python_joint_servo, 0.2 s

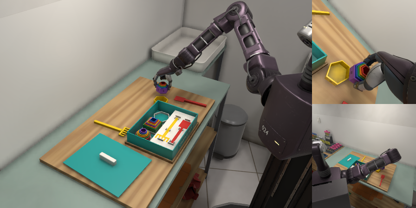R joints 16 122 -61 113 -132 21 -95, 307 -541 92, 0 -1 -100, 79 -62 0, 49, tips 13 8 105, 20 69 105, 5 69 105, -8 34 48, -18 34 44. Torso joints 604. Base. Camera 675 499 773, -25 -77 -58, -96 28 5
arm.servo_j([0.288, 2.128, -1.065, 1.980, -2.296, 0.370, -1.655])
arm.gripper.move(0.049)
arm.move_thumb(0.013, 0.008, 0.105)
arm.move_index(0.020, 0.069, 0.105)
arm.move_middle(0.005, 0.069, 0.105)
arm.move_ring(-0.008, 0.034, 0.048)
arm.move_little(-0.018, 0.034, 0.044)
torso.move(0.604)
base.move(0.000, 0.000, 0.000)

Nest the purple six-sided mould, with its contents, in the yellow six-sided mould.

arm.servo_j([0.146, 2.177, -1.052, 1.926, -2.298, 0.044, -1.838])
arm.gripper.move(0.034)
arm.move_thumb(0.014, 0.020, 0.104)
arm.move_index(0.019, 0.063, 0.105)
arm.move_middle(0.005, 0.063, 0.104)
arm.move_ring(-0.008, 0.035, 0.048)
arm.move_little(-0.018, 0.034, 0.043)
